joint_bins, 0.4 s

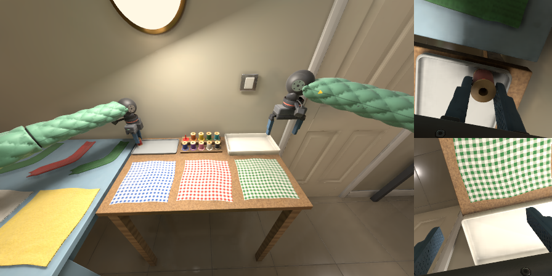R joints 96 67 -85 119 -83 98 -128, 656 -359 195, 0 0 -100, 0 100 0, 110. L joints 81 54 -82 93 84 -91 -52, 833 380 42, 0 0 -100, 100 -1 0, 29. Torso joints 556. Base. Camera 150 -4 532, 81 -3 -58, -4 -100 0

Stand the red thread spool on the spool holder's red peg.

128 128 128 128 128 128 128 255 131 128 131 129 130 123 128 52 128 128 128 128
